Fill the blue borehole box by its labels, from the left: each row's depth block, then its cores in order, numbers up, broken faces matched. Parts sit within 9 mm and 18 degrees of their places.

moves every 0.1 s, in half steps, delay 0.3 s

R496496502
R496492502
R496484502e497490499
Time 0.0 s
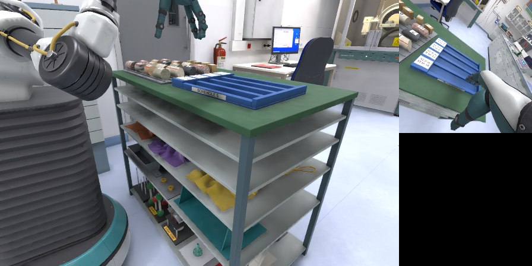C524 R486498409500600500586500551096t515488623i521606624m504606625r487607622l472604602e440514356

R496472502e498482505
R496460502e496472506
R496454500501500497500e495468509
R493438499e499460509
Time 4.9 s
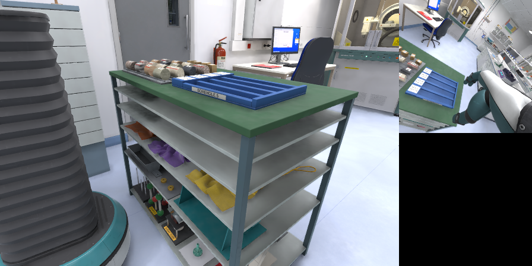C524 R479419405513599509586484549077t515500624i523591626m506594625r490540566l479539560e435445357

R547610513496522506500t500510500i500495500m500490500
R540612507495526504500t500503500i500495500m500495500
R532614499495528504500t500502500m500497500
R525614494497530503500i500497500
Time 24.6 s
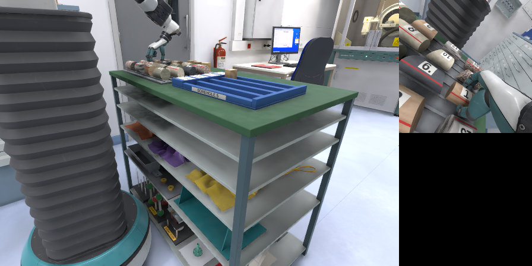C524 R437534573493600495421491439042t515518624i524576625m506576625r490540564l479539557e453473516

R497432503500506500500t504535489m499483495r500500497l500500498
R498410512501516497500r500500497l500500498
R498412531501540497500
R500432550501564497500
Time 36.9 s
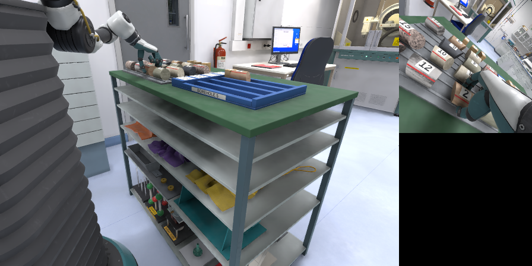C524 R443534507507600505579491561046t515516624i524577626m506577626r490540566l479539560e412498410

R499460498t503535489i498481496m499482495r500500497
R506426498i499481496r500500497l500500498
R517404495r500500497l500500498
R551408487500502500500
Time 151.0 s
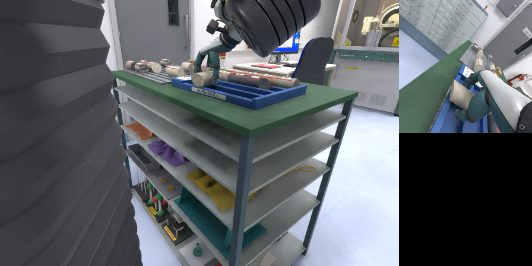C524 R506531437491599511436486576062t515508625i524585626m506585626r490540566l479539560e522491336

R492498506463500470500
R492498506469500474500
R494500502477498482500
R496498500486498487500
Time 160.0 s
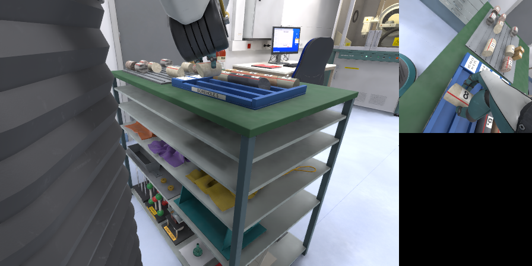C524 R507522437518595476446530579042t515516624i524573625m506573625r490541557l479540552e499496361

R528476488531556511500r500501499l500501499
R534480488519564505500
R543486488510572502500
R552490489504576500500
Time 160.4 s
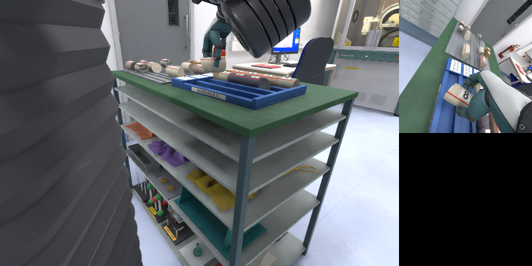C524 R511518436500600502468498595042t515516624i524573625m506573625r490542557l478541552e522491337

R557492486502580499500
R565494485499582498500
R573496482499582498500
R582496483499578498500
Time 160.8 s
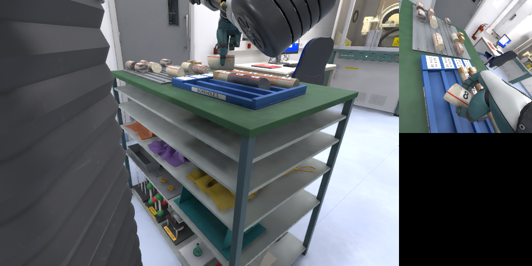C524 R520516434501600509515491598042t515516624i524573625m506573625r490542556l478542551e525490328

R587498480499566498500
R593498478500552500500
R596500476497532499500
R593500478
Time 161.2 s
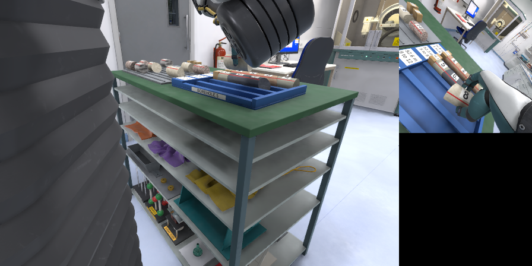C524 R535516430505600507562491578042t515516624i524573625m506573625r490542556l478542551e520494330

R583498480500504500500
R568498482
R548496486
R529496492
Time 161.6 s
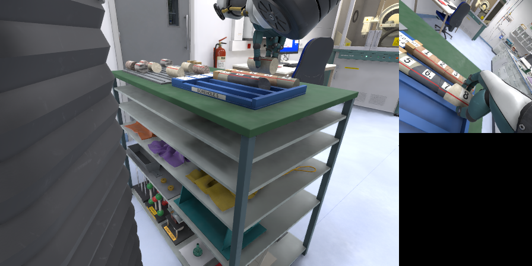C524 R554517427506600505576492565042t515516624i524573625m506573625r490542556l478542551e530484328

R514494496499500498500
hold
hold
hold
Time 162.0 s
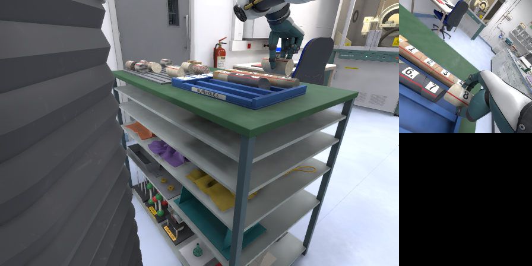C524 R563518424506600506576491565042t515516624i524573625m506573625r490542556l478542551e540471324

hold
hold
R496496502
hold
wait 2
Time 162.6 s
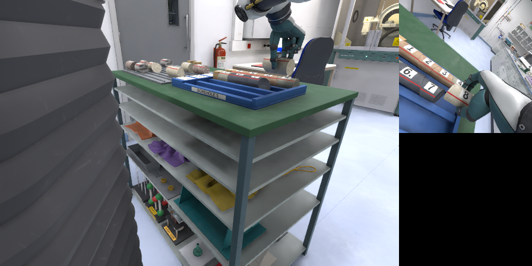C524 R563518424507600506576491565042t515516624i524573625m506573625r490542556l478542551e541470323

R499504503
R498514505499500498500
R498530505
R496542506497500499500
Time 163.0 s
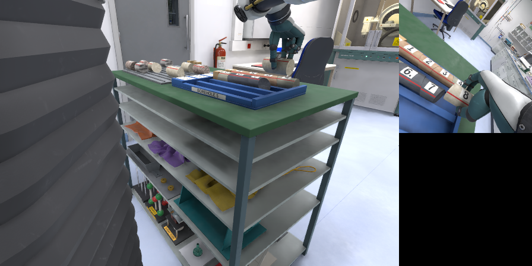C524 R563518424507600506576491565042t515516624i524573625m506573625r490542556l478542551e540471324

R497548503
R494544502
R496536500
R496528500
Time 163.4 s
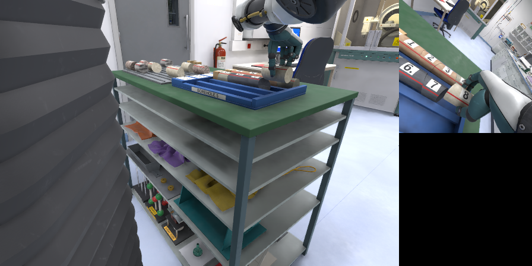C524 R563525425507600504576492565042t515516624i524573625m506573625r490542556l478542551e534480325

R498516501
R498508501
R498500501
hold
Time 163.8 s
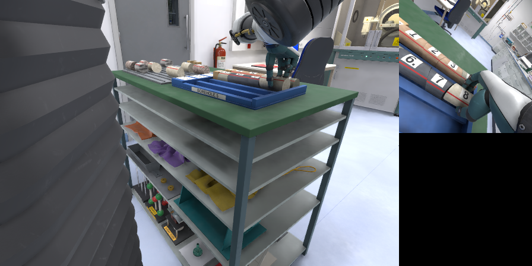C524 R563533426507600504576492565042t515516624i524573625m506573625r490542556l478542551e528486327

hold
R497496499t503529493i498486497m500486496r500501500
Rt501510499i499495499m500495499r500501500
Rt500499500i500501500m500501500r500499500
Rt500497500i500503500m500503500r500499500
Rt500496500i500505500m500505500
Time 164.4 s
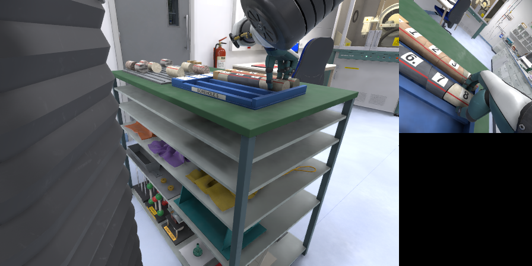C524 R563534426507600504576491565042t515516624i524573625m506573625r490543556l478542551e527488327

Rt500497500i500506500m500505500r500499504l500498504
Rt499500500i500503500l500499503
Rt499502500r500499507l501498505
R497496499t500503500l500500503
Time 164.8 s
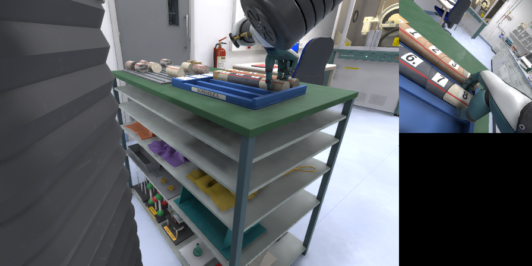C524 R563534426508600505576491565049t516512625i524576625m507576626r490542556l478542551e527487327

R499484498t500502500r500500504l500500503
R497466499r500500502l500500502
R493436505r500500502
R484420518500496500500l501500501
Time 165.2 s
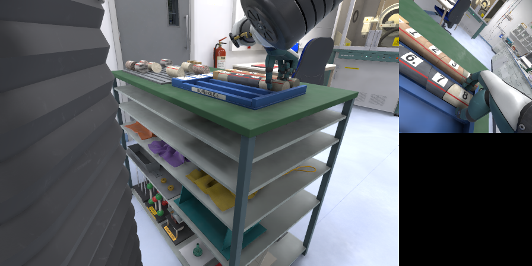C524 R563534426507600504576491565052t515513625i524580625m507579626r490540563l478540556e527487327

R462426544501492502500l501500501
R440448569499488503500
R423474585500486504500l500499501
R417490592497484503500
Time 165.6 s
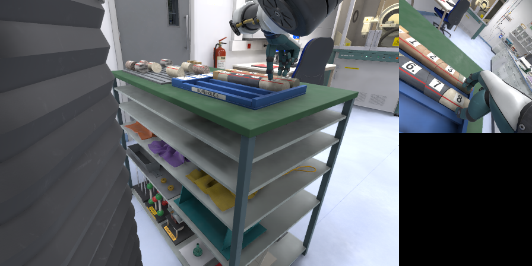C524 R562524427507600505575491565051t515514625i524580625m507580626r490540566l478540558e532482327

R417498592497486503500
R416500594497486503500
R419500591498488501500
R418498589498488501500
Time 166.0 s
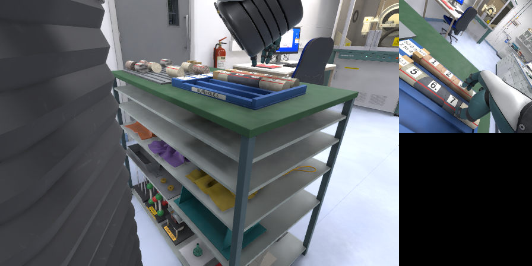C524 R549518441505600505570493571051t515514625i524580625m507580626r490540566l479539559e519492344

R418498589498488501500
R416496588499486503500
R415498586499486503500
R417498581499486503500
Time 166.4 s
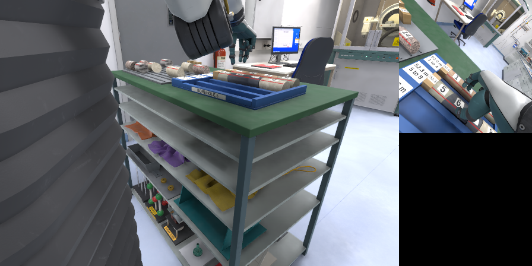C524 R534518459503600503563496577051t515514625i524580625m507580626r490540566l479539559e499495364

R424498571498488501500
R434498559498488501500
R452496540500490500500
R466496523500494500500
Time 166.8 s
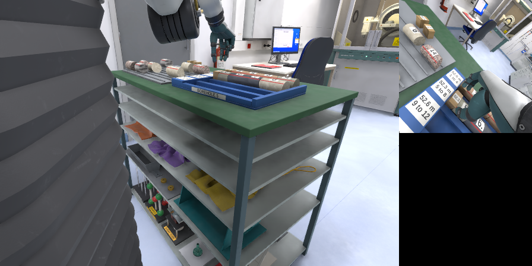C524 R517519476500600501556499583051t515514625i524580625m507580626r490540566l479539559e485489379

R482496510
hold
R497496499
hold
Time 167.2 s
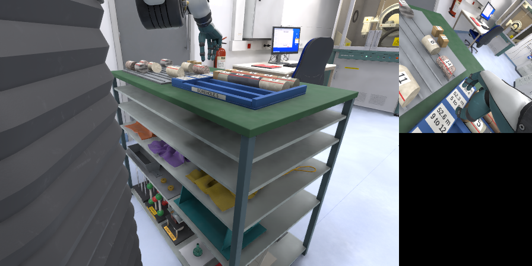C524 R507519485500600500550500586051t515514625i524580625m507580626r490540566l479539559e478483386

hold
B501501499
B504504497
B509509494
B514514491
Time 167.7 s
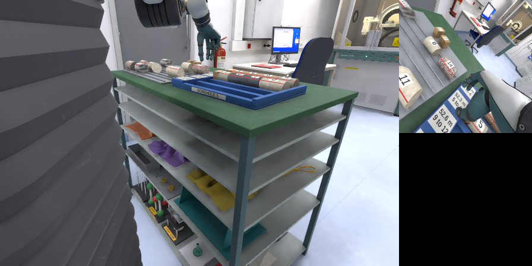C524 R506519486500600500550500586051t515514625i524580625m507580626r490540566l479539559e477482387

B519518488
B523522485
B528527482
B531530480
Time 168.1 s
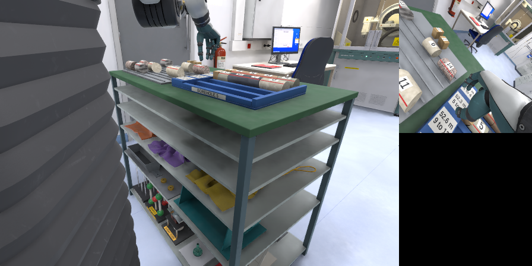C524 R506519488500600500552500585051t515514625i524580625m507580626r490540566l479539559e475482389

B535533478
B539537475
B542540473
B545542471
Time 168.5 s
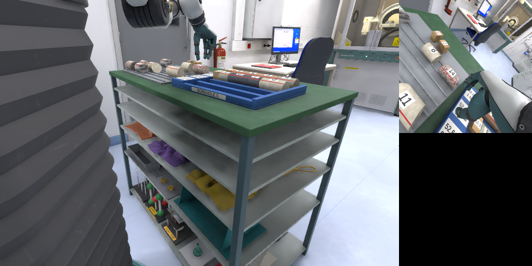C524 R503519496500600500557500582051t515514625i524580625m507580626r490540566l479539559e467482398

B546543470
B548545469
B549547468
B551548467
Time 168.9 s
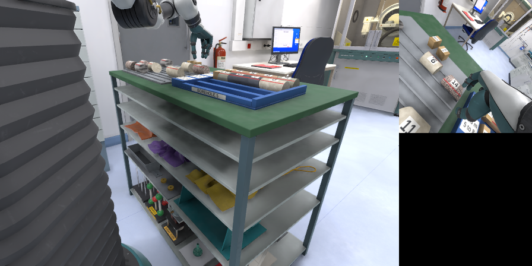C524 R500519507500600500563500578051t515514625i524580625m507580626r490540566l479539559e457482412

B551547468
B551547468
B550547468
B548546469
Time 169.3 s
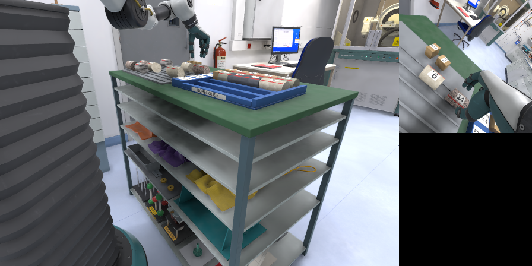C524 R497519520500600500570500571051t515514625i524580625m507580626r490540566l479539559e446482429

B547545469
B546543470
B542539473
B540538475
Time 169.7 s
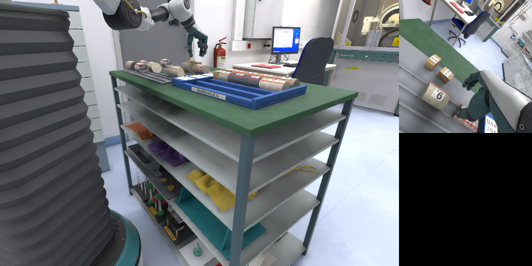C524 R496519534500600500577500564051t515514625i524580625m507580626r490540566l479539559e436482448

B536534477
B532531479
B528527482
B524523484
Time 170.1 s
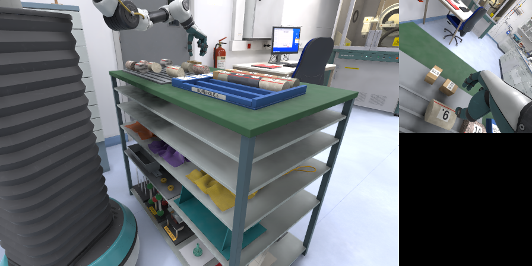C524 R496519545500600500581500558051t515514625i524580625m507580626r490540566l479539559e429482465

B520519487
B515515490
B510510493
B506505496
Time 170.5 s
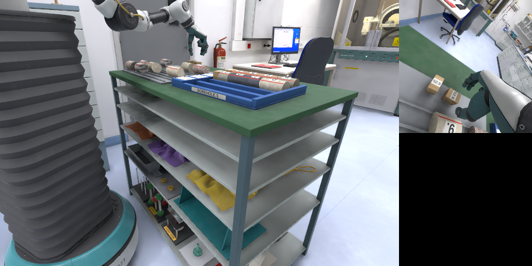C524 R497519553500600500584500554051t515514625i524580625m507580626r490540566l479539559e426482477

hold
hold
hold
hold
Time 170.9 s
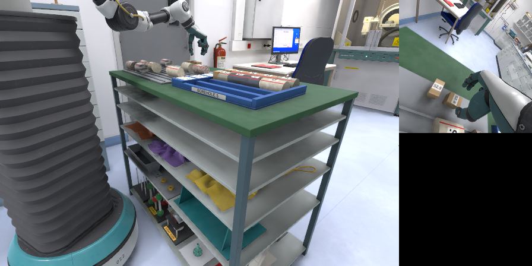C524 R497519555500600500585500552051t515514625i524580625m507580626r490540566l479539559e424482481

hold
hold
hold
hold
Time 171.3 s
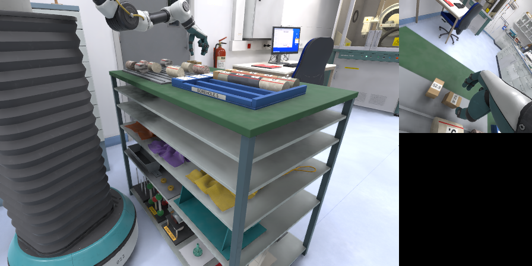C524 R497519555500600500585500552051t515514625i524580625m507580626r490540566l479539559e424482482

hold
R496508500t500505500i500495500m500494500
R494520501500498500500
R492536501t500505500i500495500
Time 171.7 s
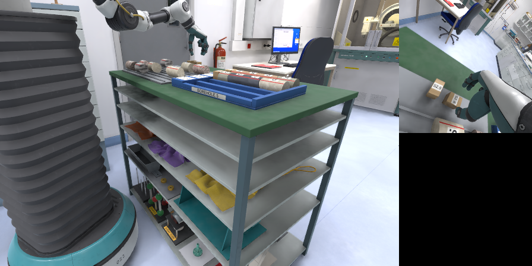C524 R497519555500600500585500552051t515514625i524580625m507580626r490540566l479539559e424482482

R494544501m500498499
R496542500t500509498i499496499m500495498r500500498l500501498
R497536499t500501500i499500500m499500500r500499500l501500500
R497522499i500501500m500502500r500500501
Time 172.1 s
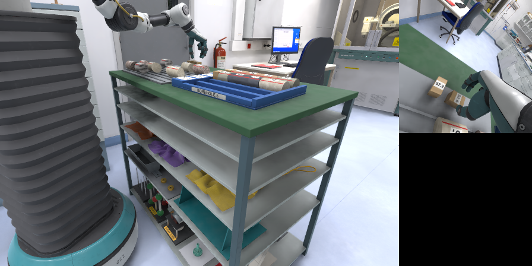C524 R497524555500600500585500553040t515519625i524574625m507574626r490540566l479539559e424483482

R497514499r500500501l500500501
Rm500501500
hold
R496496500
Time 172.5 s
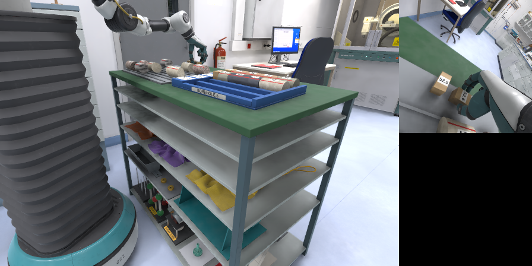C524 R497531555500600500585500553037t515521624i523573625m506573625r490540566l479539559e423483481

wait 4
R497494497
hold
hold
hold
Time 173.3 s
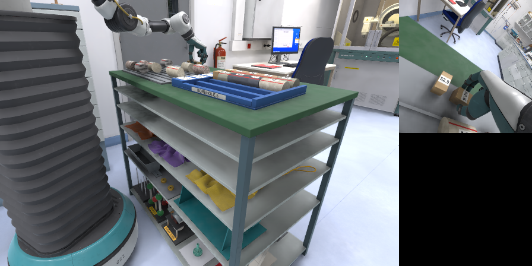C524 R497532555500600500585500553038t515520625i524574625m506574625r490540566l478539559e423483481

Rt500506500i500496500m500496500
hold
Rt500505500i500496500m500496500
Rt500505500i500496500m500496500
Rt500505500i500496500m500496500
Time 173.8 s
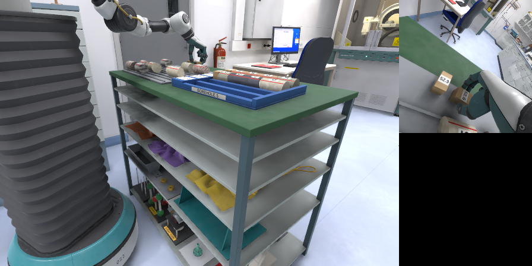C524 R496531555500600500585500553033t515523625i524571625m506572625r490540566l478539559e423484481

Rt500501499i500499500m501500500
Rt501514496i499494499m500495498r500500498l500500499
Rt502527490i498488496m499489495r500500497l501500497
R497494499t504534486i498483494m499484493r500500497
R497480499r500500497l501501497
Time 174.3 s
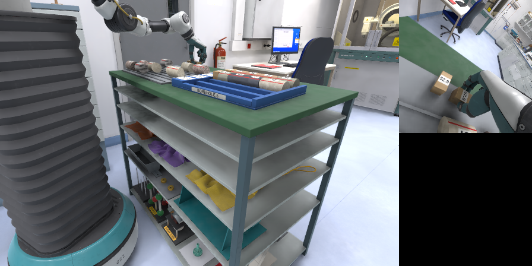C524 R496531555500600500585500553028t515526625i524569626m507569625r490540566l478539559e423483481

R497460497i498483495m500484494r500500497
R501430493500496500500r500500497l500500498
R507410482500490500500r500500497l500500498
R523410451501472502500
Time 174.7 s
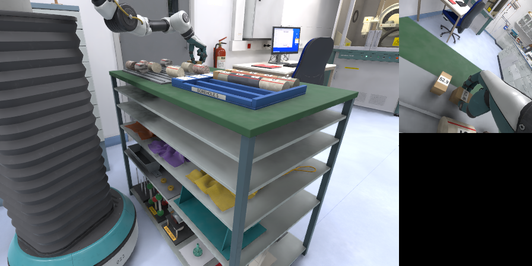C524 R496530555500600500585500553024t515529624i523568625m506568624r490540562l479540556e423484481

R535432420499452503500r500501497l500501498
R539462397499434503500
R530484392500424500500
R519498387500420500500r499501499l500501499
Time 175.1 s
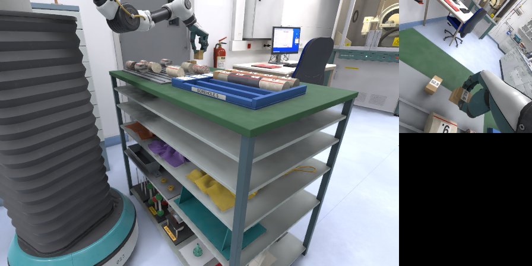C524 R499515550499600500578500562024t515529624i523568625m507568625r491540559l479540553e427484478

R512504386500422500500
R508504381500424500500
R507504378501426502500r500501499l500500499
R506500371499428503500
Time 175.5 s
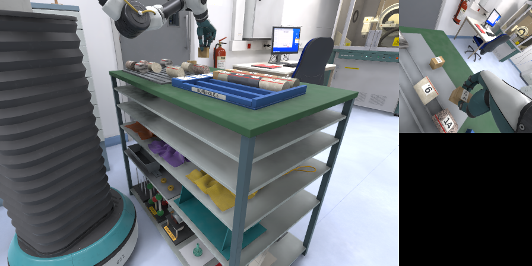C524 R505513529500600499540501592024t515529624i523568625m507568625r490541557l478541552e441486456

R507498369499434503500
R507496369501438502500
R506498371503442501500
R504500372503446501500
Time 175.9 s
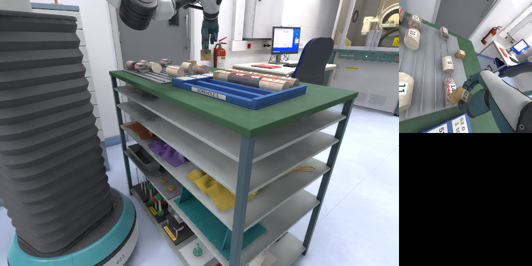C524 R507514506500600498493502600024t515529624i523568625m507568625r490542556l478542551e453479432

R501504374501450502500
R499504385501456502500
R495504402500464500500
R495502428500474500500
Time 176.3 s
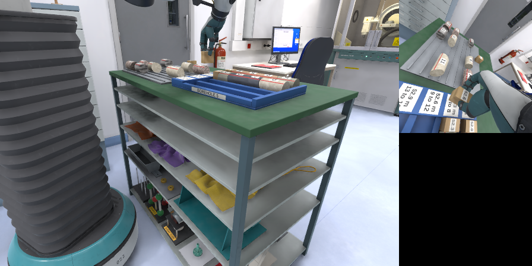C524 R509514482501600500456501590024t515529624i523568625m507568625r490542556l478542551e460466413

R494498450500482500500
R495496474
hold
hold
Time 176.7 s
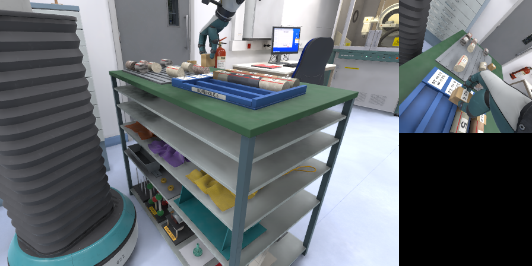C524 R509515465501600500437500578024t515529624i523568625m507568625r490542556l478542551e461456404

R498498501498500501500
hold
hold
hold
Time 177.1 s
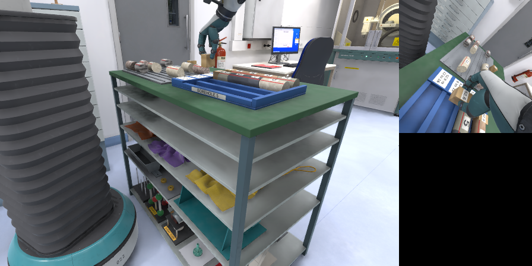C524 R509515463500600500435500576024t515529624i523568625m507568625r490542556l478542551e462454403

hold
hold
R494496502
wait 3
R497506499
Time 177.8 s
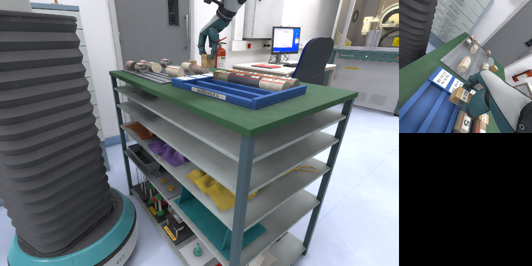C524 R509515463500600500435500576024t515529624i523568625m507568625r490542556l478542551e461455403

R499518498
R500536500
R500548500500502500500
R496552502
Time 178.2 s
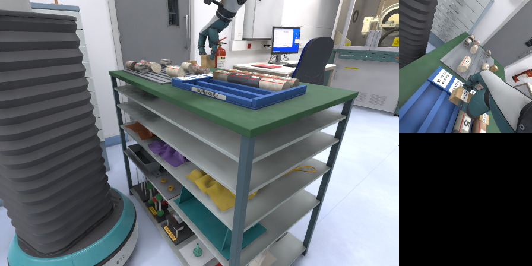C524 R509516463500600500435500576024t515529624i523568625m507568625r490542556l478542551e461455404

R494546502
R491538504t503531487i499482494m498483493r500501500
R492528506
R493518505
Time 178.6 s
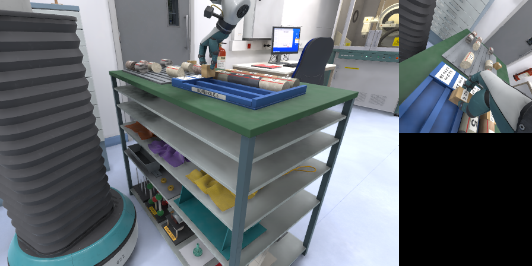C524 R509526463500600500436500577024t515529624i523568625m507568625r490542556l478542551e460462407

R494510502
R496504502
hold
hold
